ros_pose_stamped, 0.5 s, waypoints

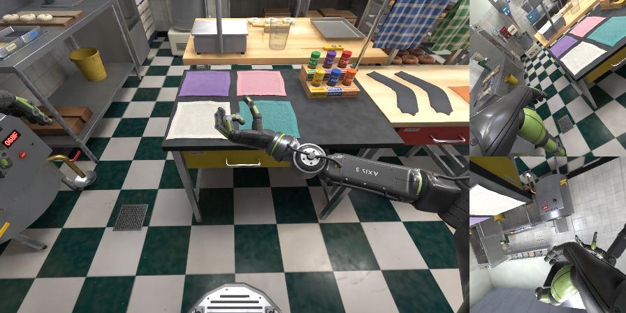R 521 2 1102, 83 35 44, -16 90 -42, 55, tips 15 12 124, 23 82 126, 6 81 125, -10 40 66, -22 39 60. L 380 416 1127, 0 0 -100, -100 0 0, 96, tips 15 12 123, 21 -106 124, 4 -106 125, -13 -107 122, -28 -104 102. Base. Head 0 50. Camera 99 2 1409, 64 0 -77, 0 -100 0
right_pose: {position: {x: 0.5206, y: 0.0015, z: 1.1021}, orientation: {x: -0.226, y: 0.481, z: -0.037, w: 0.847}}
right_gripper: {position: 0.0551}
right_thumb: {thumb_x: 0.0145, thumb_y: 0.0116, thumb_z: 0.1244}
right_index: {index_x: 0.0233, index_y: 0.0819, index_z: 0.1259}
right_middle: {middle_x: 0.0062, middle_y: 0.0814, middle_z: 0.1252}
right_ring: {ring_x: -0.0096, ring_y: 0.0404, ring_z: 0.0657}
right_little: {little_x: -0.0216, little_y: 0.0390, little_z: 0.0599}
left_pose: {position: {x: 0.3798, y: 0.4160, z: 1.1274}, orientation: {x: 0.707, y: -0.707, z: 0.000, w: 0.001}}
left_gripper: {position: 0.0960}
left_thumb: {thumb_x: 0.0150, thumb_y: 0.0120, thumb_z: 0.1231}
left_index: {index_x: 0.0211, index_y: -0.1056, index_z: 0.1242}
left_middle: {middle_x: 0.0040, middle_y: -0.1062, middle_z: 0.1253}
left_ring: {ring_x: -0.0126, ring_y: -0.1069, ring_z: 0.1215}
left_little: {little_x: -0.0282, little_y: -0.1044, little_z: 0.1022}
base: {forward: 0.0000, left: 0.0000, turn_left: 0.000}
head: {pan: 0.000, tilt: 0.871}

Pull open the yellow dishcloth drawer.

right_pose: {position: {x: 0.5501, y: -0.0496, z: 1.0465}, orientation: {x: 0.250, y: 0.762, z: 0.101, w: 0.589}}
right_thumb: {thumb_x: 0.0146, thumb_y: 0.0109, thumb_z: 0.1244}
right_middle: {middle_x: 0.0062, middle_y: 0.0821, middle_z: 0.1251}
right_ring: {ring_x: -0.0096, ring_y: 0.0404, ring_z: 0.0652}
right_little: {little_x: -0.0213, little_y: 0.0390, little_z: 0.0594}
left_pose: {position: {x: 0.3798, y: 0.4158, z: 1.1276}, orientation: {x: 0.707, y: -0.707, z: 0.000, w: 0.001}}
base: {forward: 0.0003, left: -0.0002, turn_left: 0.000}
